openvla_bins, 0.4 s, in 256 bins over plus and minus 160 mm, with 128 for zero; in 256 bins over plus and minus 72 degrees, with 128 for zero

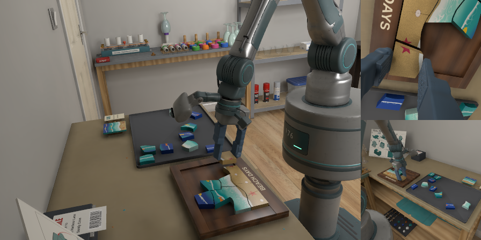R 114 100 889, -12 93 36, -96 -1 -29, 42. Base. Camera 515, -8 -91 -40

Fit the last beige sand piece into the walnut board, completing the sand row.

129 131 130 127 128 128 106 128 128 128
